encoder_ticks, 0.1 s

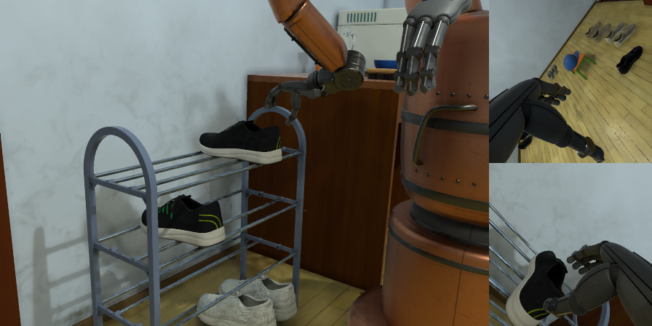R joints 40 77 -32 139 33 -94 44, 79 -491 692, -1 -48 -88, -1 -88 48, 61, tips 13 3 104, 18 76 105, 3 76 105, -11 76 102. L joints -47 59 -29 112 48 -15 -20, 492 -24 806, 0 0 -100, -100 0 0, 81, tips 13 10 103, 18 -89 104, 3 -89 105, -11 -90 102. Torso joints 64. Camera 1040 142 832, -77 -59 -23, -61 79 2
2505,2925,1685,3633,2424,978,2552,61,13,3,104,18,76,105,3,76,105,-11,76,102,1514,2717,1723,3325,2598,1880,1816,81,13,10,103,18,-89,104,3,-89,105,-11,-90,102,64

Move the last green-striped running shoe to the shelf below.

2529,2917,1641,3617,2367,999,2558,61,13,2,104,17,76,105,3,76,105,-11,76,102,1514,2716,1722,3325,2598,1880,1816,81,13,10,103,18,-89,104,3,-89,105,-11,-90,102,64
